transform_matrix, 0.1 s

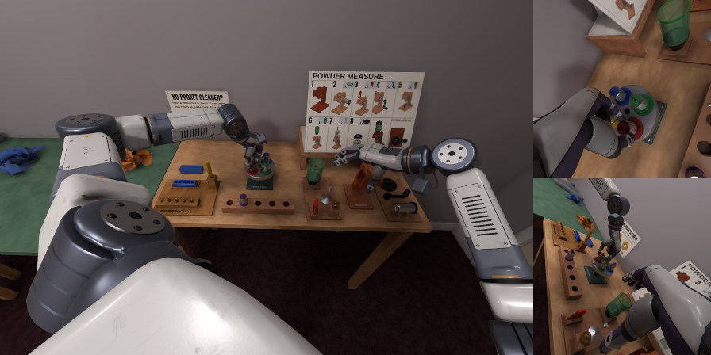R 577 148 1056, 0 34 -94, -1 94 34, 96, tips 15 -12 123, 21 106 124, 4 106 125, -13 107 122, -28 104 102. L 508 482 941, -20 -1 -98, -98 -10 20, 9, tips 17 -30 124, 15 -65 125, 6 -44 64, -10 -42 57, -22 -41 51. Base. Head 42 47. Camera 109 53 1484, 51 46 -73, 67 -74 0
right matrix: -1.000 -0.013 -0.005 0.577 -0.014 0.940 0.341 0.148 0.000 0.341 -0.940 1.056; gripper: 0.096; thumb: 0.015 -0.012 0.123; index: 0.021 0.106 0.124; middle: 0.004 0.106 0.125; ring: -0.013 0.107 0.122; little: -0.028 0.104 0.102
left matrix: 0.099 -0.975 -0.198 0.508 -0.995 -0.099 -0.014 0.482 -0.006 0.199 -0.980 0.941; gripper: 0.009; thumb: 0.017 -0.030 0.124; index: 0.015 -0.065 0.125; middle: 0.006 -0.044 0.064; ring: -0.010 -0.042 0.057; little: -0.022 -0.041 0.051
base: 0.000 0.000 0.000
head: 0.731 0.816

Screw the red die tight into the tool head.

right matrix: -1.000 -0.013 -0.005 0.577 -0.014 0.940 0.341 0.149 0.000 0.341 -0.940 1.056
left matrix: -0.322 -0.929 -0.182 0.508 -0.947 0.316 0.062 0.483 0.000 0.193 -0.981 0.941; gripper: 0.000; thumb: 0.017 -0.061 0.110; index: 0.021 -0.033 0.110; middle: 0.006 -0.045 0.063; ring: -0.010 -0.043 0.056
head: 0.729 0.816
